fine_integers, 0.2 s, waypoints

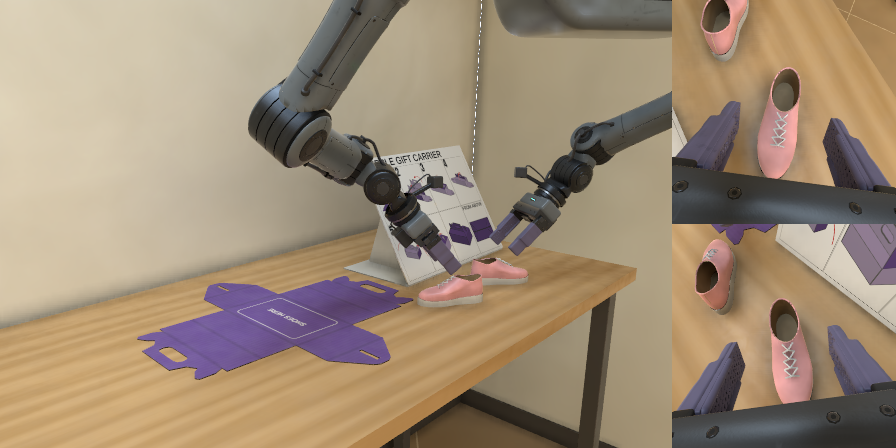R 457 -87 91, -2 70 -72, 100 4 0, 80. L 354 94 92, 1 -65 -76, -100 -1 0, 80. Base. Camera -767 515 450, 96 -17 -24, -17 -98 0
45707,-8688,9101,-17318,-17957,-7050,8000,35444,9412,9200,18190,-18072,6733,8000,0,0,0

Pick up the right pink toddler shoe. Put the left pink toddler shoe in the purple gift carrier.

45712,-8150,7900,-17317,-17959,-7051,8000,35439,8874,8001,18190,-18073,6734,8000,1,2,1
